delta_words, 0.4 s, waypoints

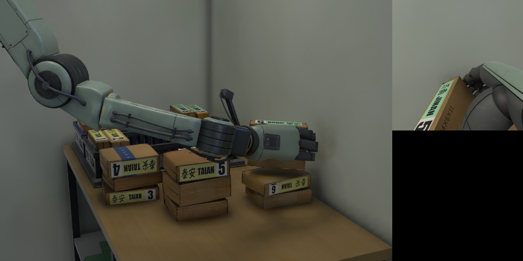R 193 368 1200, 15 38 91, 99 0 -16, 115, tips 19 -25 141, 27 132 144, 4 129 148, -17 129 144. Base. Camera 521, 0 27 96, 100 1 0

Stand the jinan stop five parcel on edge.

R down 9 tipaway 2 tipright 1t498506501i500494502m501491501r501493502 B500500500
